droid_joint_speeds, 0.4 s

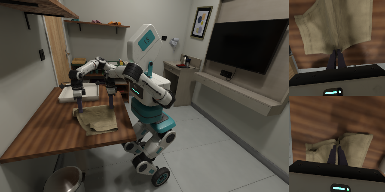R joints 117 18 -113 75 -61 84 -120, 525 -101 89, 0 0 -100, -17 -99 0, 8. L joints 130 0 -106 101 129 -71 78, 317 -65 89, 0 -1 -100, -17 -99 1, 7. Torso joints 193. Base. Camera 589 809 611, -49 -76 -42, -86 51 7

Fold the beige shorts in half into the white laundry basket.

[0.12, -0.04, 0.02, -0.11, 0.10, 0.14, -0.06, 0.96, 0.08, 0.05, 0.11, -0.09, 0.10, -0.18, -0.06, 0.97, 0.002, 0.000, 0.000, 0.000]
